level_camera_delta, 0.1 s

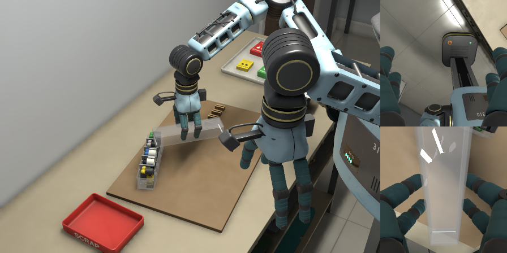R -9 916 1168, 1 100 0, -25 0 97, 42, tips 19 -29 130, 19 30 131, -19 30 131, -19 -29 131. L 126 567 579, 0 100 0, -32 0 95, 112, tips 19 66 131, 19 -66 131, -19 -66 131, -19 66 131. Base. Camera 1040, 0 61 79, 100 0 0

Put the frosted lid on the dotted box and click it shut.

R463501487499449501485t500522493i500465486m500465486r500533487 L500500500500500500500 B500500500
